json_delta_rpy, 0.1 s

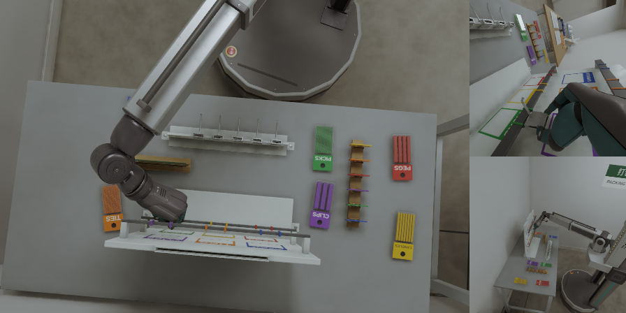R 843 -73 977, 58 15 -80, -26 97 0, 7, tips 15 26 122, 16 63 122, 7 33 70, -8 28 64, -17 31 56. Base. Camera 757 50 2066, -9 -3 -99, -34 94 0

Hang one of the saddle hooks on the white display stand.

{"arm": {"position": {"x": -0.4, "y": 0.6, "z": -1.6}, "rotation": {"roll": -0.2, "pitch": 0.5, "yaw": 0.0}, "grip": 0.00}}
